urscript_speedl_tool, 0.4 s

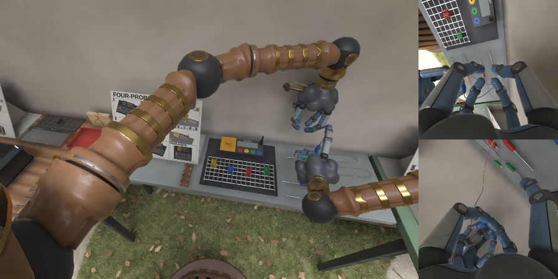R 404 590 423, 41 32 85, -90 0 43, 0, tips 0 -6 161, 101 0 182, 0 8 161, -110 0 179. L 371 536 525, -1 100 -1, -39 1 92, 29, tips 0 24 179, 24 0 179, 0 -24 179, -24 0 179. Base. Camera 769, 0 77 64, 100 0 0

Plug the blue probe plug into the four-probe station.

speedl(in_tool([-0.018, 0.037, 0.020, -0.16, -0.73, -0.03]), a=5) # right
rq_move(255) # right
set_thumb([0.000, 0.000, 0.000]) # right
set_index([-0.007, 0.000, 0.000]) # right
set_middle([0.000, 0.000, 0.000]) # right
set_ring([0.000, 0.000, 0.000]) # right
speedl(in_tool([-0.082, -0.089, -0.020, 0.00, 0.00, 0.00]), a=5) # left
rq_move(217) # left
set_thumb([0.000, 0.000, 0.000]) # left
set_index([0.000, 0.000, 0.000]) # left
set_middle([0.000, 0.000, 0.000]) # left
set_ring([0.000, 0.000, 0.000]) # left
set_base([0.000, 0.000, 0.000])
